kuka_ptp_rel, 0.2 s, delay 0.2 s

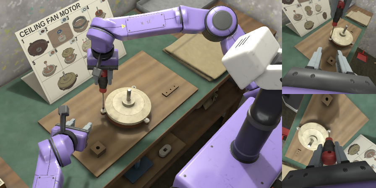R joints 123 10 60 72 96 98 -115, 560 -39 1044, 3 -3 -100, 70 71 -1, 33. L joints 74 77 106 127 91 45 -29, 482 133 1026, 40 -73 -56, -88 -48 1, 42. Torso joints 730. Base. Camera -27 532 1924, 39 -53 -75, -74 -66 8

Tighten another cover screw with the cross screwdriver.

R: PTP_REL {A1 0.56, A2 -1.61, A3 -1.88, A4 -1.54, A5 2.09, A6 0.29, A7 22.38}
R: GRIP(0.0)
L: PTP_REL {A1 -0.05, A2 -0.11, A3 -0.02, A4 -0.24, A5 0.13, A6 0.03, A7 -0.21}
